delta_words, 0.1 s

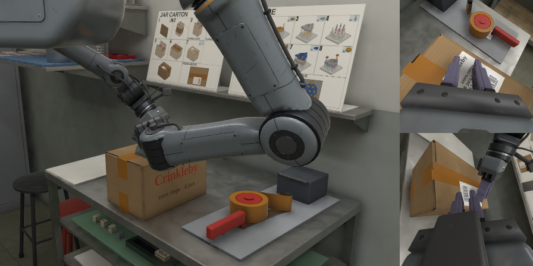R -134 306 1018, -15 37 91, 37 -84 41, 15. L -69 338 1137, 68 69 -23, -32 0 -95, 28. Base. Camera 525, 0 26 97, 100 -1 0

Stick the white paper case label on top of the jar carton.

R left 1 up 22 near 32 tipaway 0 L left 10 up 9 near 11 tipaway 0 B500500500
